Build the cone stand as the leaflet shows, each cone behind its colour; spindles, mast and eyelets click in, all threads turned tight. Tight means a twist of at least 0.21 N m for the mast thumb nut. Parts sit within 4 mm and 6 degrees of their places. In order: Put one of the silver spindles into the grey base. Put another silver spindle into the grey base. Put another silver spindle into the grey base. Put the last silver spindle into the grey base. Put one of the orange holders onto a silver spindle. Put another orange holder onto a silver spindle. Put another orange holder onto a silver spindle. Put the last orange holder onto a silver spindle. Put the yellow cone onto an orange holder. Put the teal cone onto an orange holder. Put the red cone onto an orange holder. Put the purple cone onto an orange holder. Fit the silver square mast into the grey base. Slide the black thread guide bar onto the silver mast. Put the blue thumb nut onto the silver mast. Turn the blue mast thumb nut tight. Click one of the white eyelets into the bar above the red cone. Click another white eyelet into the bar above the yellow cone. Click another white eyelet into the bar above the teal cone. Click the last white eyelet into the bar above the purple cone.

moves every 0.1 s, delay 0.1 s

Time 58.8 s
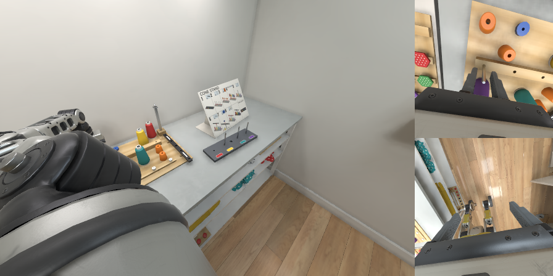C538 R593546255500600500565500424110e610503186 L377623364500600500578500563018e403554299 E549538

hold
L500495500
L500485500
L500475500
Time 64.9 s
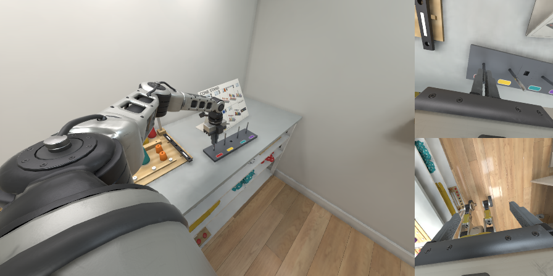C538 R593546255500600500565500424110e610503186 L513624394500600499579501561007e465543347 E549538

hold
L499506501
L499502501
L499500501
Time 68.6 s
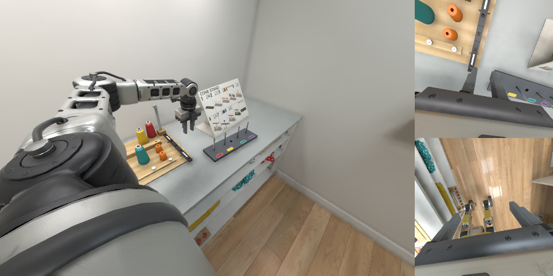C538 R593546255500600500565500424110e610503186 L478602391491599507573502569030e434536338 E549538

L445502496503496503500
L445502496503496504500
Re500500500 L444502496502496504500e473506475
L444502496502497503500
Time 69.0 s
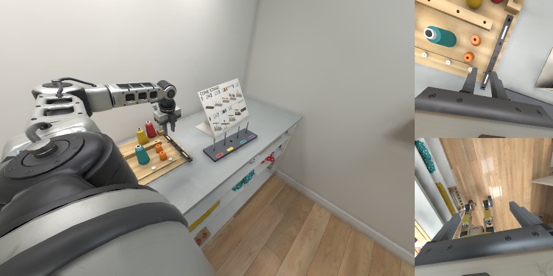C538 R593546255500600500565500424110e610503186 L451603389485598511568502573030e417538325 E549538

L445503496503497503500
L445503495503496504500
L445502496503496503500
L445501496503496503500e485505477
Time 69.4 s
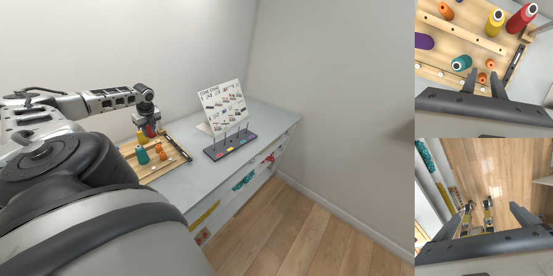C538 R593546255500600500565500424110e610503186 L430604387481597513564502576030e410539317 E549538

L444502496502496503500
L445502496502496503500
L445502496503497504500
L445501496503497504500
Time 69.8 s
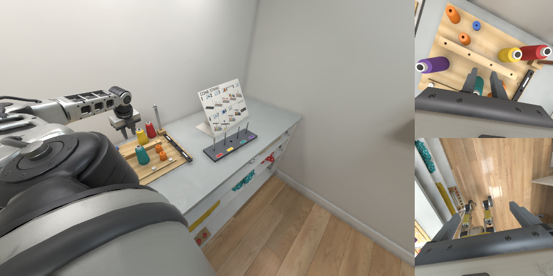C538 R593546255500600500565500424110e610503186 L403605385475596516560502580030e404541306 E549538

L444501496503496503500
L445502496503496503500e496505491
L445502496503496504500
L446502496503497503500
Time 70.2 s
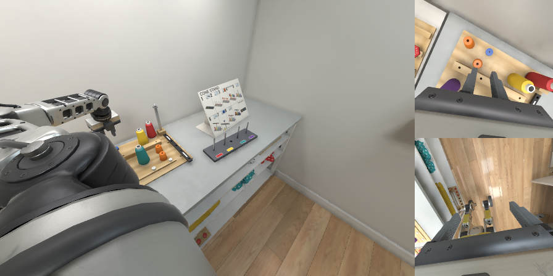C538 R593546255500600500565500424110e610503186 L379606383470594518555501584030e402542302 E549538

L447502496503497503500
L454502496502497503500
L467501498502497502500
L481500499
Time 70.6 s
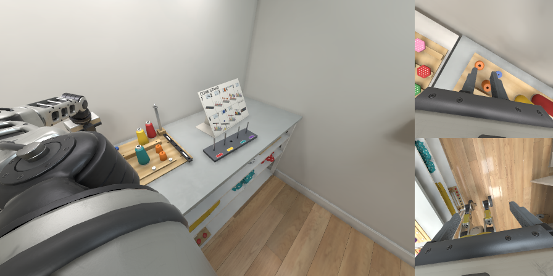C538 R593546255500600500565500424110e610503186 L360607381466592520551500586030e403543304 E549538

hold
L499499500500500501500
hold
L500500500
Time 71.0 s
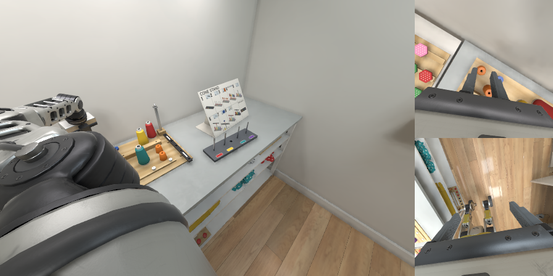C538 R593546255500600500565500424110e610503186 L358606381465591520551500586030e403543304 E549538

hold
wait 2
L501508501500500500524
L501518501
L500530500
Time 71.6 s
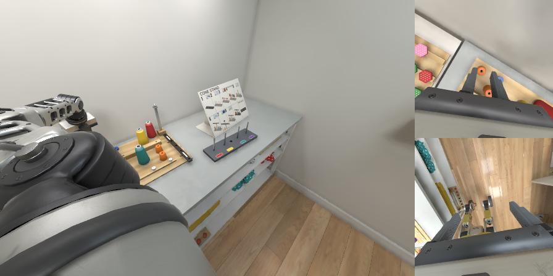C538 R593546255500600500565500424110e610503186 L358609382465591520551500586047e404545305 E549538

L500539500
L501542500501500500500
L501540500
L500530500e510522507
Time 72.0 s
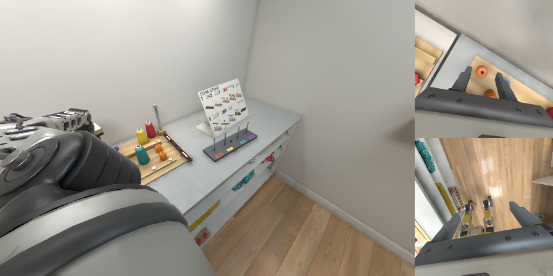C538 R593546255500600500565500424110e610503186 L358625381465591521551500586054e407553309 E549538

L500519501e509519505
L500509499
L500503499
hold
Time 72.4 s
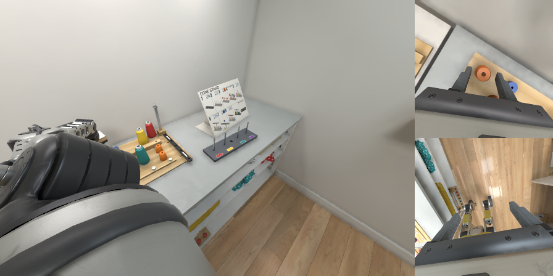C538 R593546255500600500565500424110e610503186 L358632382465591521551500586054e410557310 E549538

hold
hold
L500499500500500500460
L500500500500500500460
L500500500500500500460
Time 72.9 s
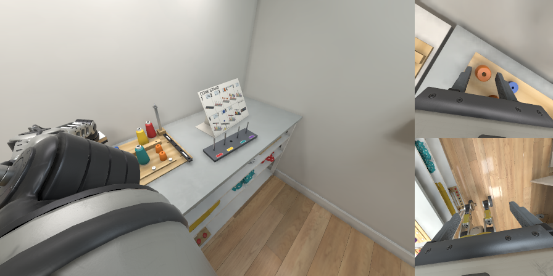C538 R593546255500600500565500424110e610503186 L358632382465591521551500586032e409557310 E549538

L500500500500500500490
L500495500500500500490
L501486500500501500490
L505477500500502500500
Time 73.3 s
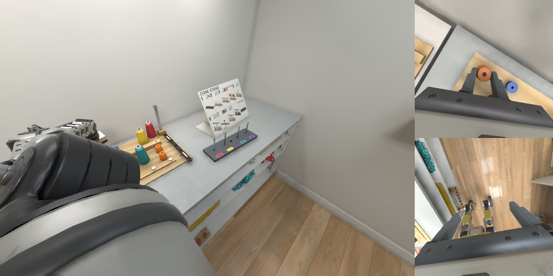C538 R593546255500600500565500424110e610503186 L358631381465591521551500586031e409557310 E549538

L511470501500502500500
L518468502500502500500
L524470502500502500500
L532475502500503500500
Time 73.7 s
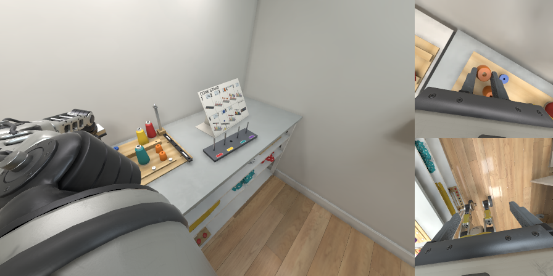C538 R593546255500600500565500424110e610503186 L363620382465591522553500585031e404550304 E549538

L540479503500503500500
L546482504500503500500
L550486504499503500500
L552490504499504500500e501498503
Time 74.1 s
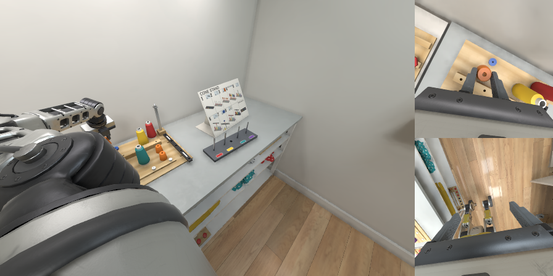C538 R593546255500600500565500424110e610503186 L379610383466591524557500582031e401545300 E549538

L554492504500504499500e502499505
L554493504500503499500e504499509
L554494504500503500500e506497514
L554494504500504500500e508499517
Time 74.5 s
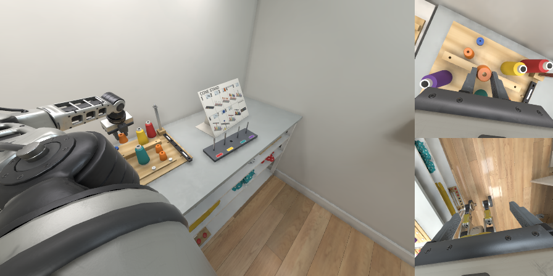C538 R593546255500600500566500424110e610503186 L402606385467591525561500579031e402543302 E549538

L554494504499504500500
L554494504500504499500
L554494504500503499500
L554493504500503500500
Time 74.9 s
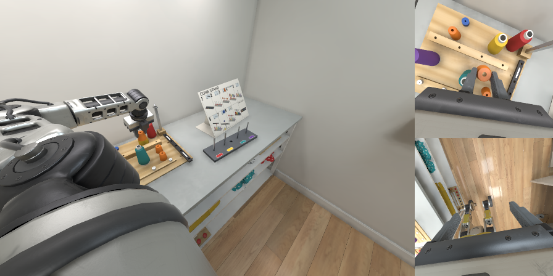C538 R593546255500600500565500424110e610503186 L428603387469591527566500575031e408542313 E549538

L554493504500504500500
L553494504500504500500
L554494504499504500500
L554494504499504500500
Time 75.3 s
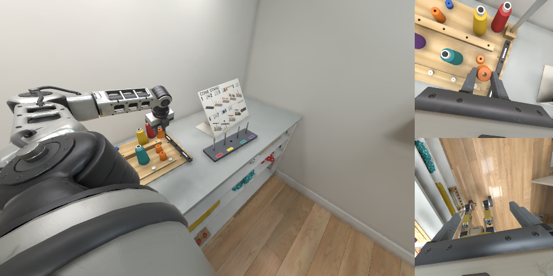C538 R593546255500600500565500424110e610503186 L451600389470591529570500572031e418539325 E549538

L554493505500503499500
L553493504500503499500
L554494504500504500500
L554495504500504500500
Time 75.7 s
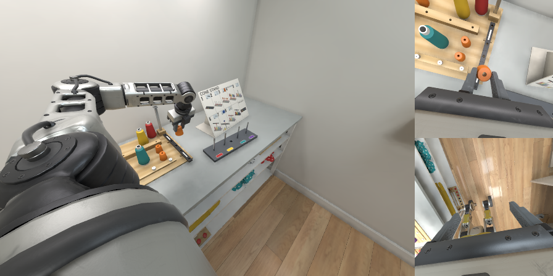C538 R593546255500600500565500424110e610503186 L472598390472591529573500569031e428536334 E549538

L554496504500504500500e543491520
L553500504500503500500e544490517
L552504504501503499500
L546510503501503499500
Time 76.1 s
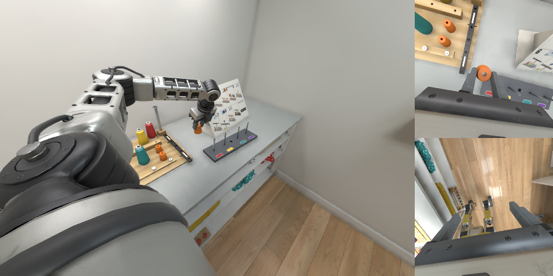C538 R593546255500600500565500424110e610503186 L495597392473591531576501565031e446533343 E549538

L537515503500503500500
L525519502500503500500
L515521501
L506516500
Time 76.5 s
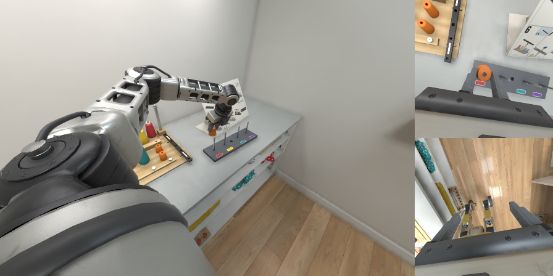C538 R593546255500600500565500424110e610503186 L511602394475591532579500562031e462534347 E549538

L501507500500501500500
hold
hold
hold
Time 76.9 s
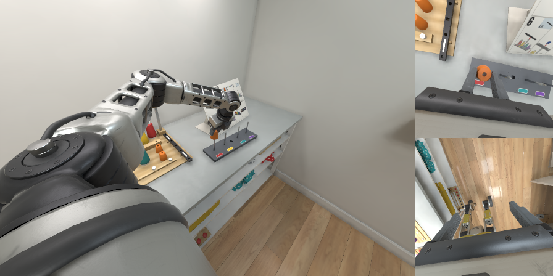C538 R593546255500600500565500424110e610503186 L513606394475591532580500561031e463535347 E549538

hold
L500501501
L500504501
L500505500500499500500
L500505500
L500504500
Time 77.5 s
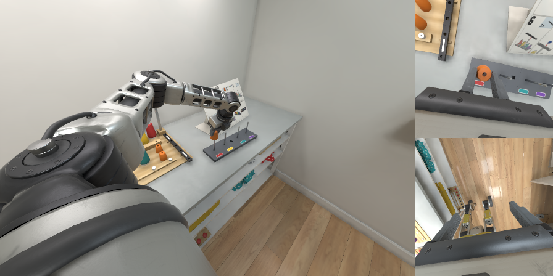C538 R593546255500600500565500424110e610503186 L513608394475591532579500561031e464536347 E549538

L500504500
L500504500
hold
hold
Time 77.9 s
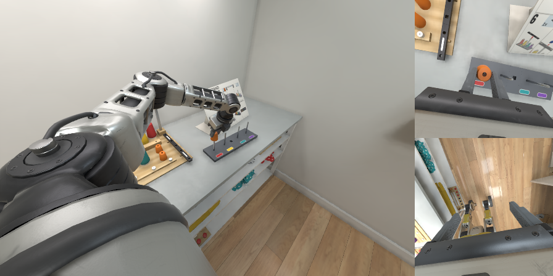C538 R593546255500600500565500424110e610503186 L513609394475591532579500561031e464537347 E549538

hold
L500507501
L500515501
L500527500
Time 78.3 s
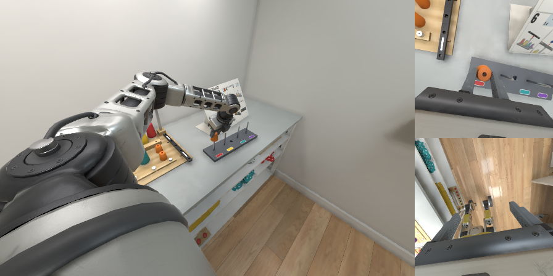C538 R593546255500600500565500424110e610503186 L513611394475591532579500561031e465538347 E549538

L499534500
L499535501e509512499
L500531501e510510499
L499522501
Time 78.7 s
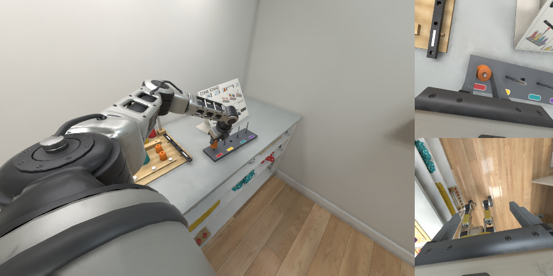C538 R593546255500600500566500424110e610503186 L513623394475591532579500561031e468542347 E549538

L499514501
hold
L499502501
hold
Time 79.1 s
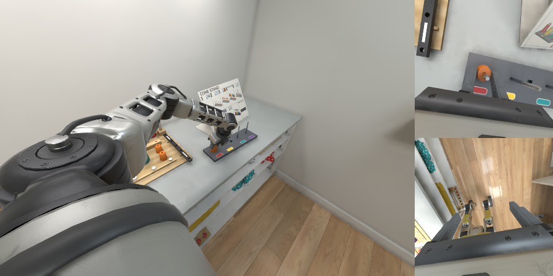C538 R593546255500600500565500424110e610503186 L513629394475591532579500561031e470545347 E549538

hold
L500501500
hold
hold
hold
L500500500
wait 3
L500500500500500500523
hold
hold
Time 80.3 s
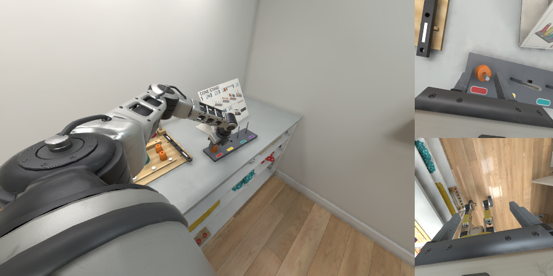C538 R593546255500600500565500424110e610503186 L513629394475591532579500561054e470545347 E549538

hold
L500498500
L500490500
L499480501499500499500
L496467500
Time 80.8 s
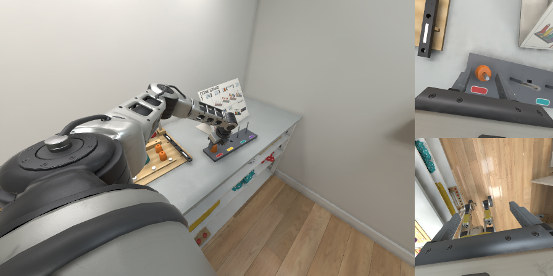C538 R593546255500600500565500424110e610503186 L513628394475591532579500561054e470544347 E549538

L493459499498500499500
L489458499498500499500
L484462499498499499500
L478467498498499499500
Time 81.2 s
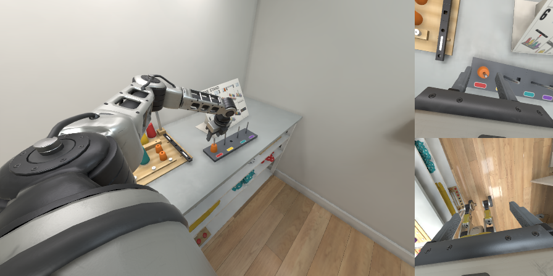C538 R593546255500600500565500424110e610503186 L509610393477593530579500561054e459536346 E549538

L474472498e471488493
L469479497499500499500
L466484497498500499500
L461490497
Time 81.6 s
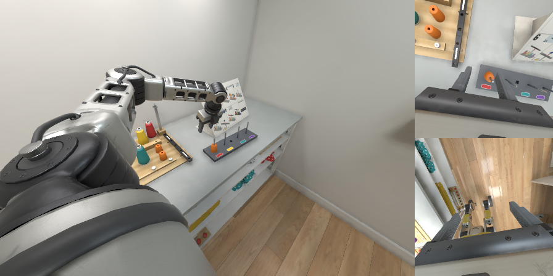C538 R593546255500600500565500424110e610503186 L497598392479594528579500562054e445533343 E549538

L458495497498500499500
L454499496
L452502496498499499500
L449504496498499499500
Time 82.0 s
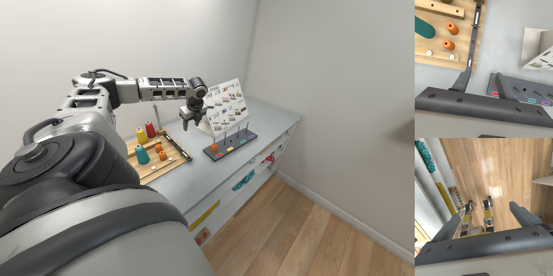C538 R593546255500600500565500424110e610503186 L481596391480594526579500562054e432535337 E549538

L447505496498499499500
L447506495498500498500
L447506495498500498500
L447506495498499499500e475508471
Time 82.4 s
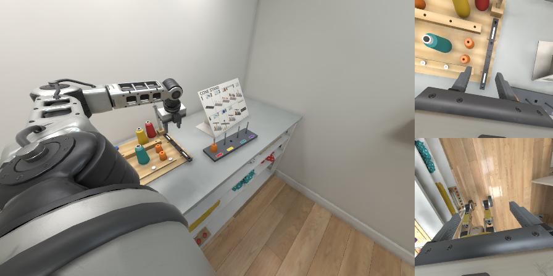C538 R593546255500600500565500424110e610503186 L456599388483596523578500562054e415539322 E549538

L447505496498499499500e479509473
L447506496498500499500e482508474
L447506495498500499500
L447506495498499499500
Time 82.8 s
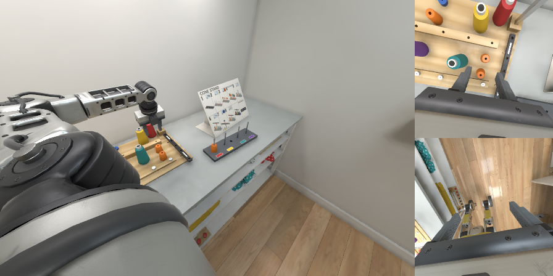C538 R593546255500600500565500424110e610503186 L436601387484597520578500563054e408542314 E549538

L447505496498499499500
L447505496498500499500
L447505496499500499500e494506487
L447506495498499499500
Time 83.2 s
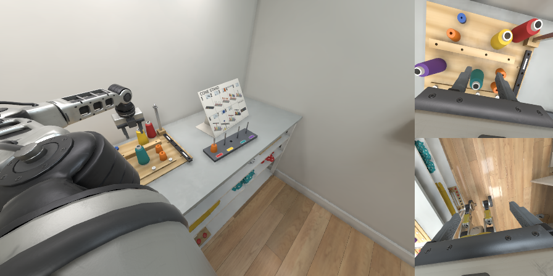C538 R593546255500600500565500424110e610503186 L410604384486598517578500563054e403544304 E549538

L448506495498499499500
L449505496499500499500
L453504496499500499500
L464503497499500499500
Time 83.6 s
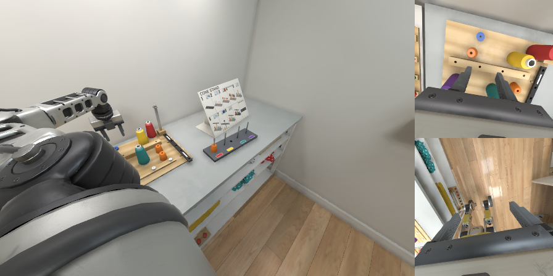C538 R593546255500600500565500424110e610503186 L388606382488598514577500564054e403545303 E549538

L477502498499500500500
L489501499
hold
hold
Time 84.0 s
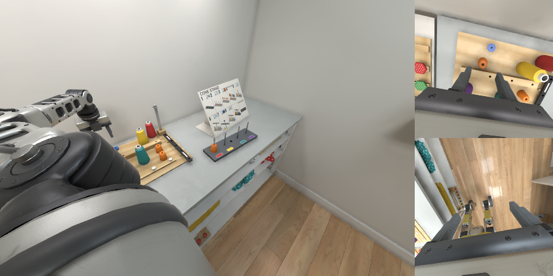C538 R593546255500600500565500424110e610503186 L379607381489598513577500564054e403545304 E549538

hold
hold
L500508500
L500518501
L500530501
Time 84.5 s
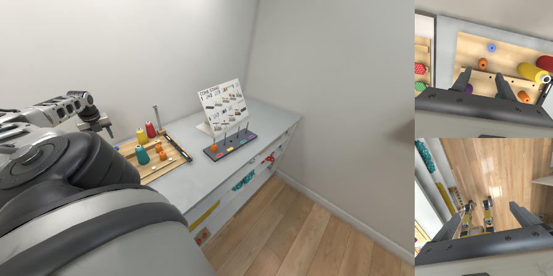C538 R593546255500600500565500424110e610503186 L379611381489598513577500564054e404546305 E549538

L500538501
L500541500
L500538500
L500529500
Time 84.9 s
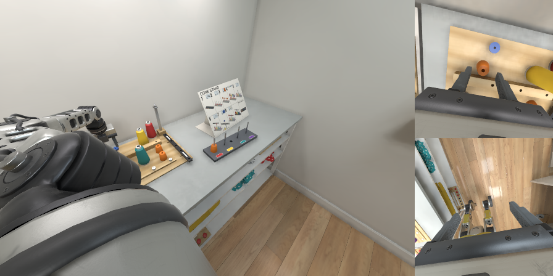C538 R593546255500600500565500424110e610503186 L379627381489598513577500564054e407551309 E549538

L500519500
L500509500
hold
hold
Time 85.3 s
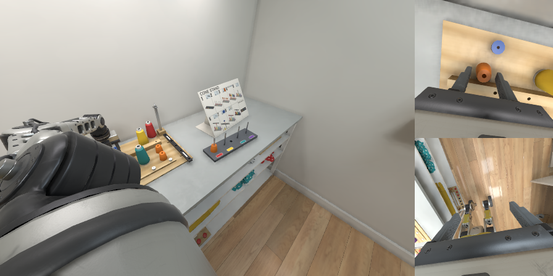C538 R593546255500600500565500424110e610503186 L379632382489598513577500564054e408554310 E549538

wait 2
L500500500500500499460
L500500500500500499460
L500500500500500500460
L500500500500500500490
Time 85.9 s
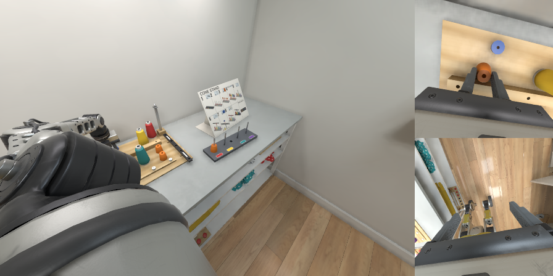C538 R593546255500600500565500424110e610503186 L379632381489599513577500564032e408554310 E549538

L500495500500500500490
L501485500500500500490
L502473500
L505463500e491488488
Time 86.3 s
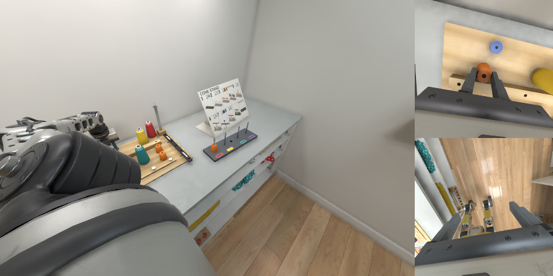C538 R593546255500600500565500424110e610503186 L379628382489599513577500564032e408553309 E549538

L509459500500501500500
L513460500
L518464500
L522469501
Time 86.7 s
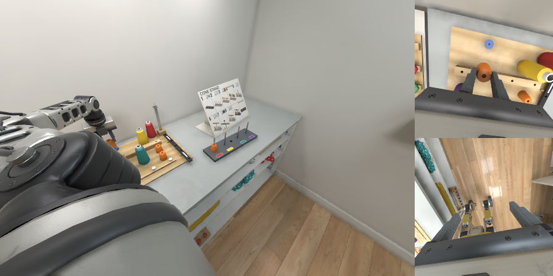C538 R593546255500600500565500424110e610503186 L385609382489598514578500563032e403546304 E549538

L527474501
L533479501
L539484501500501500500
L544489502
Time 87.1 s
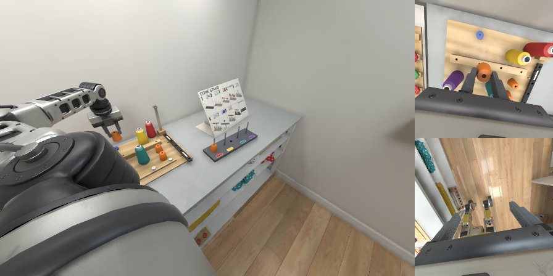C538 R593546255500600500565500424110e610503186 L399600382489598514578500563032e402543303 E549538

L548493502
L550498502e505502510
L552501502
L553502502500501499500
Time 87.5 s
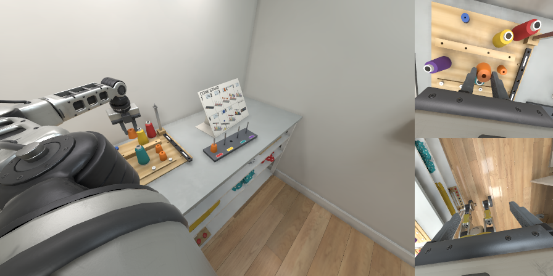C538 R593546255500600500565500424110e610503186 L420598383489598514578500562032e404542307 E549538

L554502502
L554502502
L554502502500501500500
L554502502
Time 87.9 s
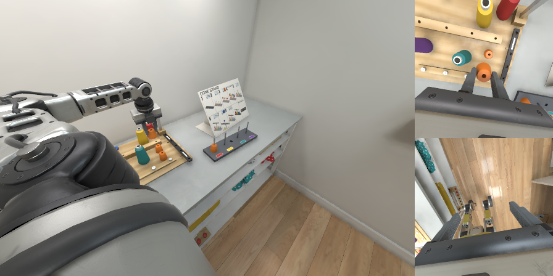C538 R593546255500600500565500424110e610503186 L444599384489598514579500561032e410540316 E549538

L554502502
L554502502
L554502502499501499500
L554502502
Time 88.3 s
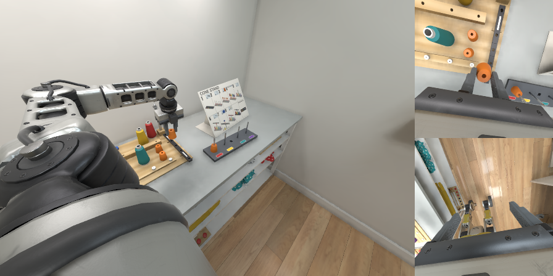C538 R593546255500600500565500424110e610503186 L464599385489598514579500561032e417538325 E549538

L554502502500501500500
L555501502
Re500500501 L555502502e540493523
L554502502e542491520
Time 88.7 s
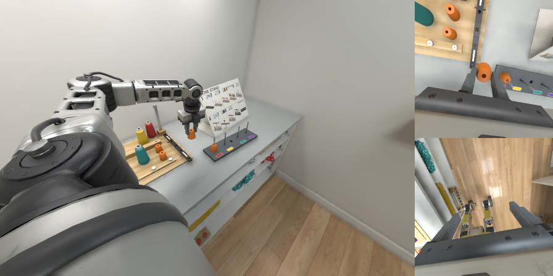C538 R593546255500600500565500424110e610503186 L488600386490599513580500560032e432536337 E549538

L553501502501501499500e544494518
L551502502
L544501502
L532501501
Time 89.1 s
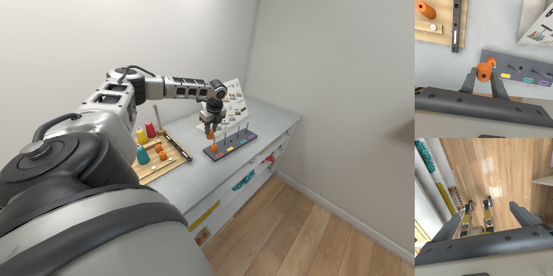C538 R593546255500600500565500424110e610503186 L512601387490598514580500560032e455533346 E549538

L519501500
L508500500
hold
hold
